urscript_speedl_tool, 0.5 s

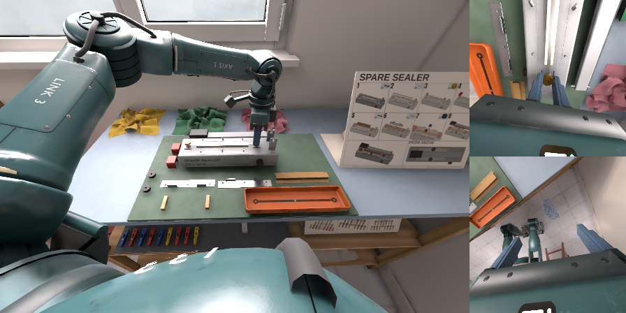R 419 133 106, -1 100 0, 95 1 -31, 110. L 70 341 422, 0 100 1, 13 -1 99, 19. Base. Head 18 45. Camera 438, 0 71 71, 100 0 0

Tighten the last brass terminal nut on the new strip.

speedl(in_tool([0.000, 0.000, 0.000, 0.00, 0.00, 0.00]), a=5) # right
rq_move(0) # right
speedl(in_tool([0.000, -0.001, 0.000, 0.00, -0.01, 1.13]), a=5) # left
rq_move(255) # left
set_base([0.000, 0.000, 0.000])
set_head([0.00, 0.00])
